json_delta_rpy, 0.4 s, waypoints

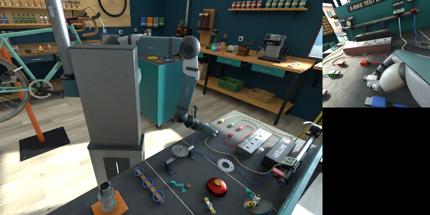R 13 -540 11, 45 -68 -58, -83 -56 0, 2, tips 17 35 124, 16 61 125, 6 44 69. Base. Camera -747 -219 597, 87 0 -49, 1 -100 2

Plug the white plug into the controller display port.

{"arm": {"position": {"x": -0.3, "y": 0.2, "z": 15.3}, "rotation": {"roll": 0.7, "pitch": 3.1, "yaw": 1.5}, "grip": 0.00, "thumb": {"thumb_x": 1.0, "thumb_y": 25.0, "thumb_z": -11.0}, "index": {"index_x": 3.0, "index_y": -24.0, "index_z": -11.0}, "middle": {"middle_x": 0.0, "middle_y": 0.1, "middle_z": -4.7}}, "base": {"forward": -0.1, "left": 0.0, "turn_left": 0.0}}
